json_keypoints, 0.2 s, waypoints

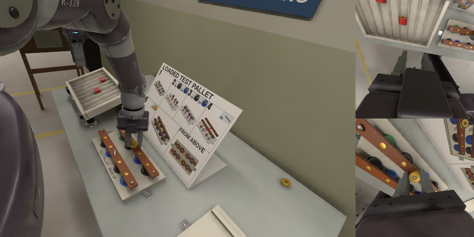R 391 135 66, -1 -1 -100, 83 -56 0, 29. L 319 442 265, 1 0 -100, 0 -100 0, 40. Base. Camera 192 -302 514, 54 61 -57, 79 -60 11
{"right": {"points": [392.2, 135.7, 185.7, 371.1, 148.4, 65.7, 411.6, 120.9, 65.7]}, "left": {"points": [318.1, 442.4, 385.3, 319.1, 412.2, 265.3, 318.9, 472.4, 265.3]}, "base": [0.0, 0.0, 0.000]}

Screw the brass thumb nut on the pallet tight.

{"right": {"points": [396.7, 136.3, 187.2, 379.6, 148.8, 66.9, 416.7, 123.9, 67.4]}, "left": {"points": [319.1, 441.7, 385.2, 319.9, 411.6, 265.2, 319.7, 471.7, 265.2]}, "base": [0.2, -0.2, -0.001]}
